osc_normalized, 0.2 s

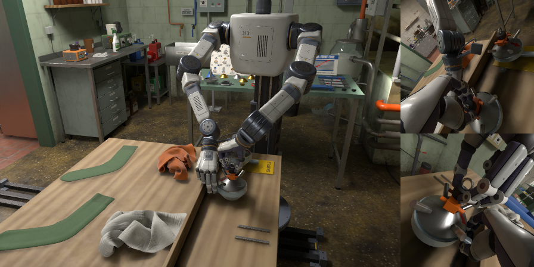R 677 74 23, 14 11 -98, 91 37 18, 13, tips 16 32 124, 24 60 125, 7 60 125, -11 43 56, -22 42 51. L 652 140 119, 0 0 -100, 30 95 0, 20, tips 15 -28 124, 23 -63 125, 6 -63 125, -10 -43 56, -22 -42 51. Base. Camera 1494 517 662, -78 -47 -41, -51 86 -2

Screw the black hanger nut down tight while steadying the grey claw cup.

[0.000, 0.000, 0.000, 0.000, 0.000, 0.000, 1.00, 0.000, 0.000, 0.000, 0.000, 0.000, 0.000, 0.000, 0.000, 0.000, 0.000, 0.000, 0.000, 0.000, 0.000, 0.000, -0.002, -0.002, -0.001, -0.006, -0.001, 0.022, 0.87, 0.006, 0.085, 0.024, 0.004, -0.035, 0.010, -0.001, -0.056, 0.022, 0.000, 0.000, 0.000, 0.000, 0.000, 0.000, 0.000, 0.000, 0.000]
